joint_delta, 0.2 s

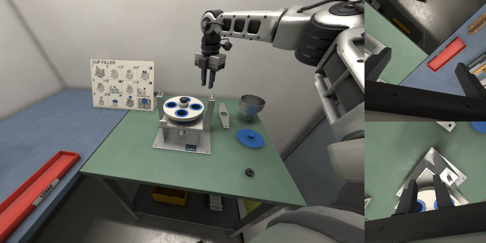R joints 118 38 -118 63 -71 91 89, 554 -321 243, 3 -7 -100, -93 -36 0, 28. L joints -14 143 63 94 -32 111 -127, 287 184 475, 0 0 -100, 0 100 0, 110. Torso joints 425. Base. Head -22 40. Camera 119 -31 458, 71 -28 -64, -37 -93 0

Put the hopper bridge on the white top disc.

R462530495484463454371500 B500500500
